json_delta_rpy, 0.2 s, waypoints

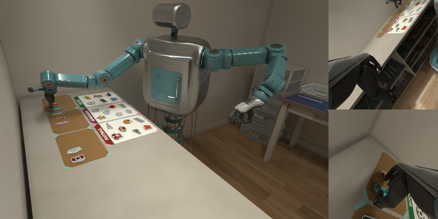R 520 -550 20, 0 0 -100, -56 -83 0, 20, tips 17 22 106, 17 71 108, 6 44 74. L 273 459 132, 0 0 -100, -77 64 0, 28, tips 16 -17 107, 16 -76 107, 6 -44 75. Base. Camera 1115 546 535, -80 -44 -41, -51 86 7

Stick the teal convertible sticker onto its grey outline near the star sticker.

{"right": {"position": {"x": -0.1, "y": -0.1, "z": -10.0}, "rotation": {"roll": -0.4, "pitch": 0.3, "yaw": -0.5}, "thumb": {"thumb_x": -0.1, "thumb_y": -0.1, "thumb_z": 0.0}, "index": {"index_x": 0.0, "index_y": -0.1, "index_z": 0.0}, "middle": {"middle_x": 0.0, "middle_y": 0.0, "middle_z": 0.1}}, "left": {"thumb": {"thumb_x": 0.2, "thumb_y": -0.1, "thumb_z": -0.6}, "index": {"index_x": 0.0, "index_y": -0.2, "index_z": 0.1}, "middle": {"middle_x": 0.0, "middle_y": 0.0, "middle_z": 0.1}}, "base": {"forward": 0.2, "left": 0.2, "turn_left": 0.0}}
